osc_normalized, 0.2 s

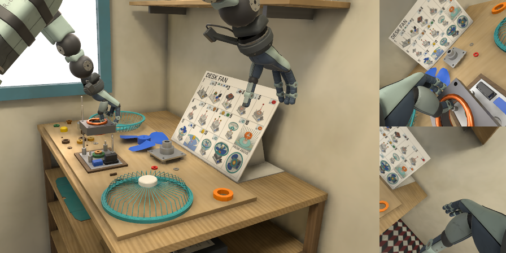R 621 -261 312, 0 0 -100, 100 0 0, 81, tips 13 -10 103, 18 89 104, 3 90 105, -11 90 102. L 479 294 122, -14 -6 -99, -99 -4 15, 16, tips 11 -24 104, 20 -52 105, 3 -53 105, -9 -36 47. Base. Camera 122 -782 469, 50 81 -30, 86 -52 4

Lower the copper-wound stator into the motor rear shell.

[0.000, 0.000, 0.000, 0.000, 0.000, 0.000, -1.00, 0.000, 0.000, 0.000, 0.000, 0.000, 0.000, 0.000, 0.000, 0.000, 0.000, 0.000, 0.000, -0.004, -0.003, -0.011, 0.000, 0.000, 0.000, 0.98, 0.000, 0.000, 0.000, 0.000, 0.000, 0.000, 0.000, 0.000, 0.000, 0.000, 0.000, 0.000, 0.000, 0.000, 0.000]
